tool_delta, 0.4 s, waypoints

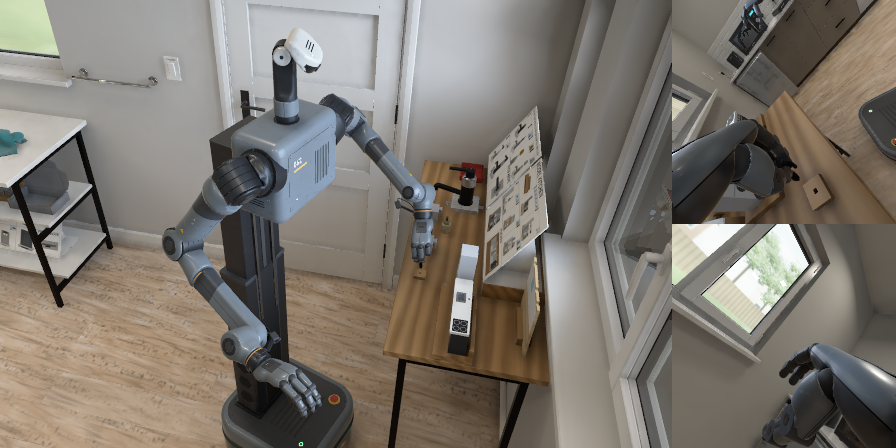R -54 1166 833, 53 70 -48, 52 -71 -47, 63, tips 17 7 124, 27 86 125, 6 86 125, -16 86 121. L 308 1293 1518, 19 98 -1, 20 -3 98, 0, tips 18 -47 120, 25 -59 123, 6 -51 122, -13 -42 57. Base. Camera 2240, 1 61 80, 100 -2 0

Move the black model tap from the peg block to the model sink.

R500500500500500500499t500500500i500500500m500500500r500500500 L485445426503502503500t501493497i500504499m500504498r500500499 B500500500
